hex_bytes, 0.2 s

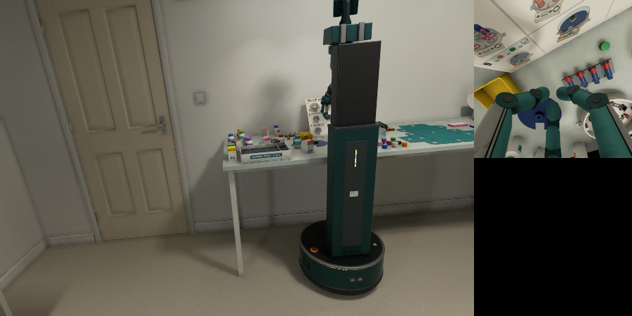R 612 398 1943, 0 100 0, 55 0 -83, 13, tips 0 -15 153, 13 7 153, -13 7 152. Base. Camera 1396, -3 31 95, 100 9 0

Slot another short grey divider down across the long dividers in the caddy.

A4C86C7D98167FF994EA0800800800800800800800800800800800800
